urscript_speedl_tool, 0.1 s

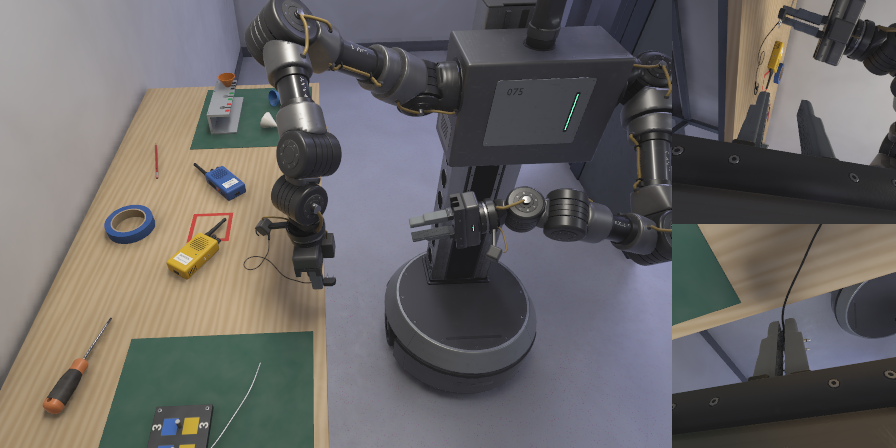R -49 737 597, 10 99 -5, 6 4 100, 4. L 150 683 682, -98 21 -3, -21 -98 -1, 30. Camera 820, -1 70 72, 100 2 0

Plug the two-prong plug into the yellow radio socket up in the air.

speedl(in_tool([-0.106, 0.030, -0.022, 0.00, -0.11, -1.26]), a=5) # right
rq_move(254) # right
speedl(in_tool([0.000, 0.000, 0.000, 0.00, 0.00, 0.00]), a=5) # left
rq_move(184) # left
